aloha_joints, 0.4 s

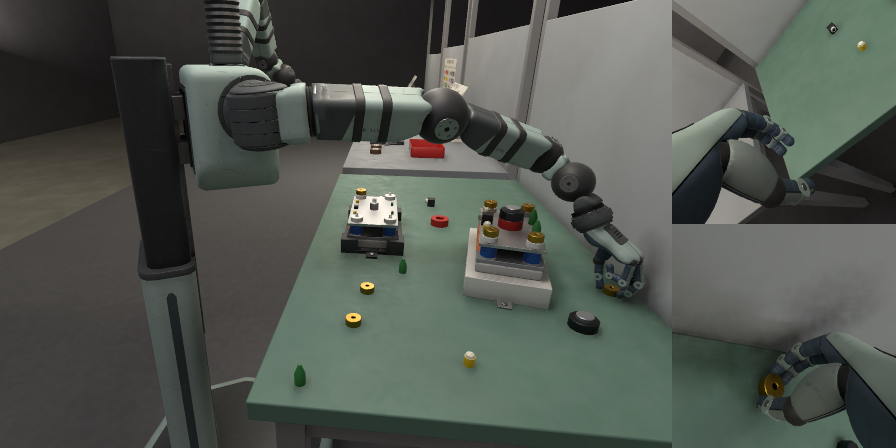R joints 96 19 20 34 52 -19 11, 633 -479 867, 0 0 -100, 33 -94 0, 22, tips 13 22 105, 20 56 105, 5 56 105, -8 34 55. L joints 163 16 -55 127 -43 -14 -59, 374 388 1016, 0 0 -100, -94 34 -1, 37, tips 12 -15 105, 20 -64 105, 5 -64 105, -8 -34 55. Torso joints 723. Base. Camera -75 -910 1248, 35 86 -37, 93 -37 1
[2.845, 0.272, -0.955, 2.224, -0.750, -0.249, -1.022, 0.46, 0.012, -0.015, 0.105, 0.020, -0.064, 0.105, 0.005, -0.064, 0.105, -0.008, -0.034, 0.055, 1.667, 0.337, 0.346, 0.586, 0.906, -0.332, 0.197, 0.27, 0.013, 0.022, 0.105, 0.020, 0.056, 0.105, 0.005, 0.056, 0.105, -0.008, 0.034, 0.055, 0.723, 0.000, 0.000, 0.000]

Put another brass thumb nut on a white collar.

[2.845, 0.273, -0.955, 2.224, -0.750, -0.249, -1.023, 0.46, 0.012, -0.014, 0.105, 0.020, -0.064, 0.105, 0.005, -0.064, 0.105, -0.008, -0.034, 0.054, 1.678, 0.341, 0.349, 0.599, 0.910, -0.327, 0.196, 0.07, 0.014, 0.031, 0.102, 0.019, 0.051, 0.103, 0.005, 0.052, 0.104, -0.008, 0.034, 0.052, 0.723, 0.000, 0.000, 0.000]
